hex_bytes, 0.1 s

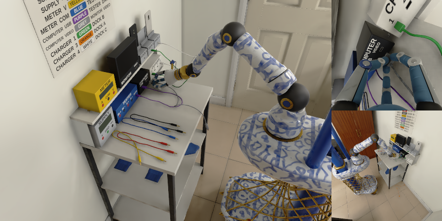R -99 886 1218, -83 47 30, 44 88 -16, 8, tips 0 -3 145, 16 8 146, -14 7 145. Base. Camera 1749, -3 67 74, 100 4 0

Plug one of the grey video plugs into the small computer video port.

800800800800800800FFF800800800800800800800800800800800800
